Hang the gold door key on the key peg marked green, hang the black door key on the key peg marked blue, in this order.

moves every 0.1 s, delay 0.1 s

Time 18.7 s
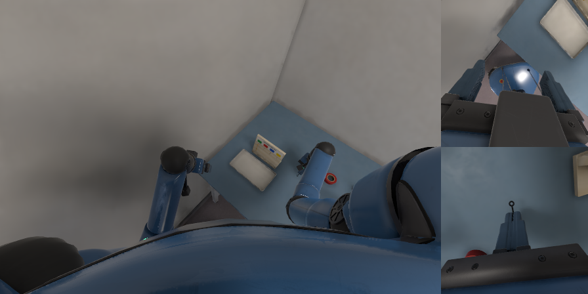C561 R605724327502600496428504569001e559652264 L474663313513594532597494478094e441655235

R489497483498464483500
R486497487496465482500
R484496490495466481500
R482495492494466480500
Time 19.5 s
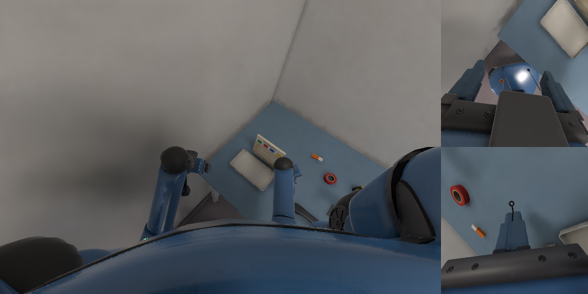C561 R589719320557582509423557471001e547654238 L474663313513594532597494478094e442655235

R475494506488470478500
R474494508487471477500
R473494509486472476500
R473493512485473476500
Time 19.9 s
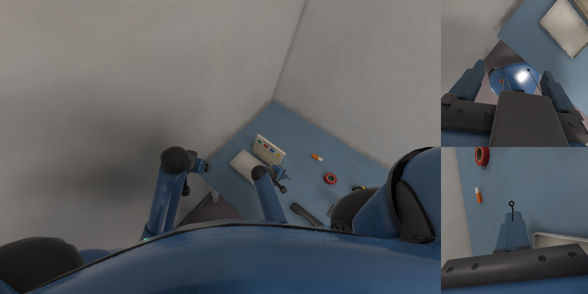C561 R578717324575561524467567433001e550654236 L474663313513594532597494478094e441655234

R472493514484474476500
R472493515484474475500
R472492517484474475500
R473493519484475475500
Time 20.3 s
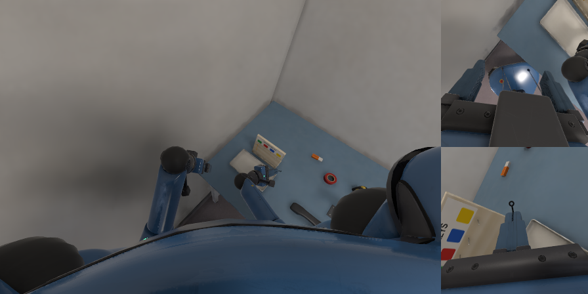C561 R565713330581539544522549416001e551654241 L474663313513594532597494478094e442655234

R475493521484475474500
R479494521485476475500
R484495520487478477500
R492497516489483482500
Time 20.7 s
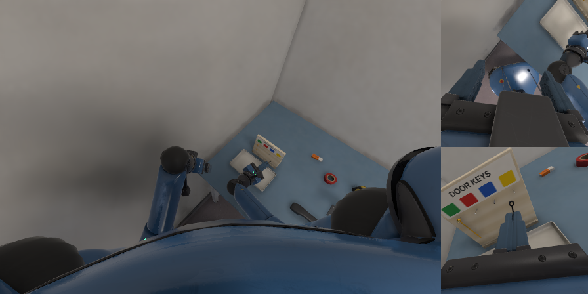C561 R556711340573522565563514424001e549655245 L474663313513594532597494478094e442655234

R498500511492488487500
R501501505496493493500
hold
R500499500
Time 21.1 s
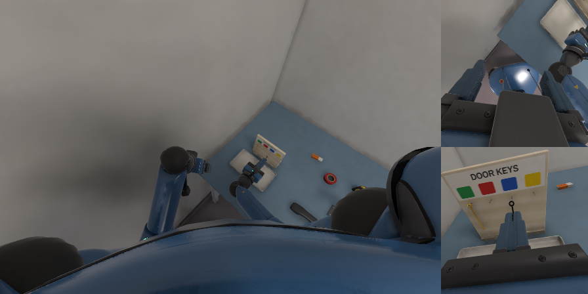C561 R556711343568518571573499431001e549655244 L474663313513594532597494478094e441655234

hold
R500500501
R503500504
R506501507
R507502506
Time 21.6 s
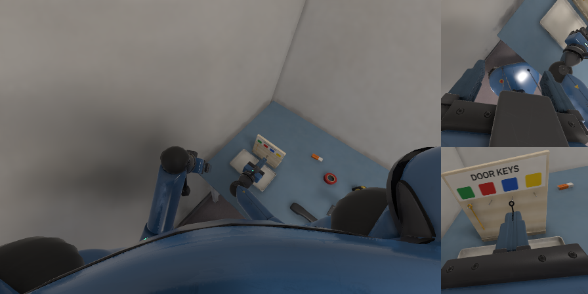C561 R557711344567518571573500431001e549655245 L474663313513594532597494478094e442655234

R505501505
R504500504
R504501504
R504501505
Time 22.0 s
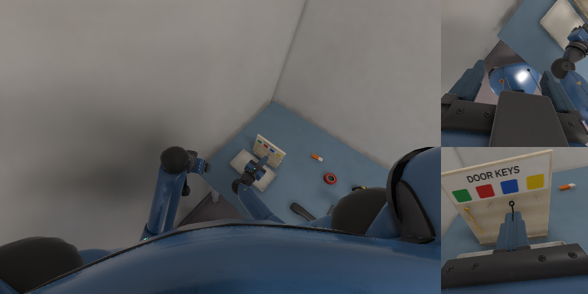C561 R559711346568518571573500431001e548655246 L474663313513594532597494478094e441655234

R505501505
R503501503
hold
hold
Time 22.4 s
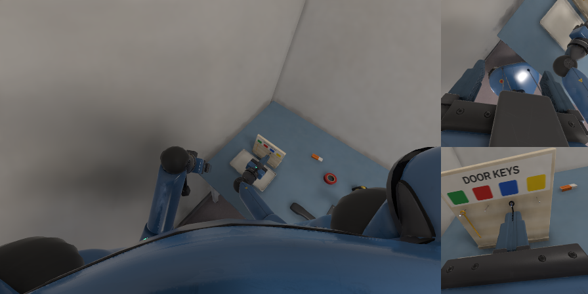C561 R560712348568518571573500431001e548655247 L474663313513594532597494478094e441655234

hold
R500500500500500500514
hold
hold
hold
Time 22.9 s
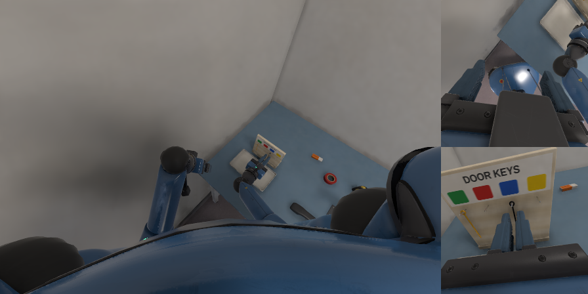C561 R560712348568518571573500431015e548655247 L474663313513594532597494478094e441655234

R497499497500500500509
R492499491
R486497484500500500536
R480494478
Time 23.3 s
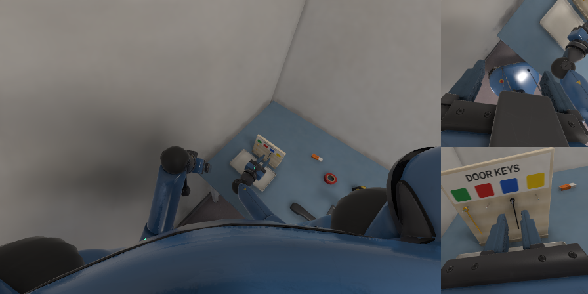C561 R557711344568518571573500431038e549655245 L474663313513594532597494478094e441655234

R476489474
R474486472
R477486475
R482488481
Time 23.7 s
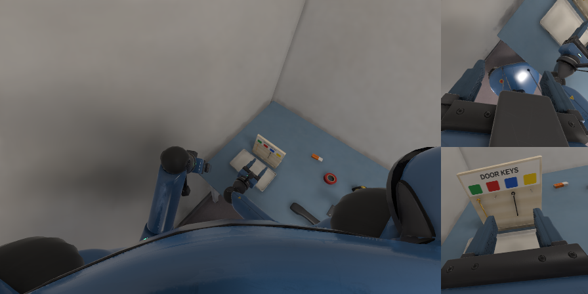C561 R546706333567519572573500432060e554654241 L474663313513594532597494478094e442655234

R489492488
hold
hold
hold
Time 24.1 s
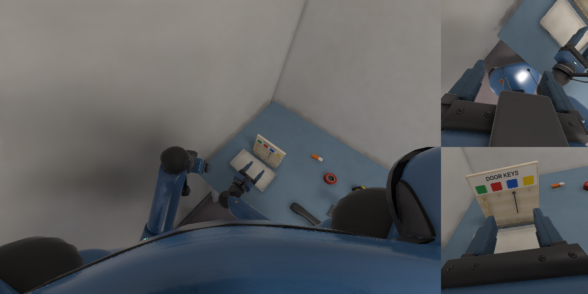C561 R543704330568518571573500431060e555654240 L474663313513594532597494478094e441655234

R500499500
hold
hold
hold
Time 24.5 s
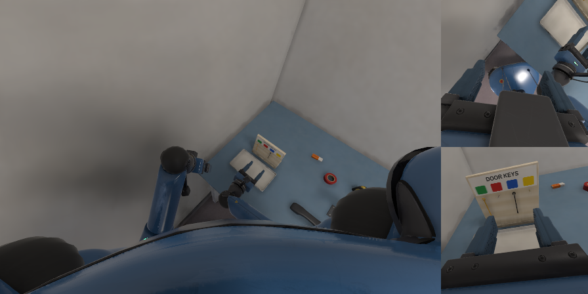C561 R543704330568518571573500431060e555654241 L474663313513594532597494478094e441655234

hold
hold
hold
hold
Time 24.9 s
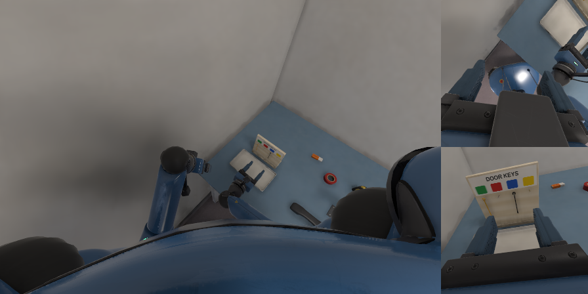C561 R543704330568518571573500431060e555654240 L474663313513594532597494478094e441655234

done
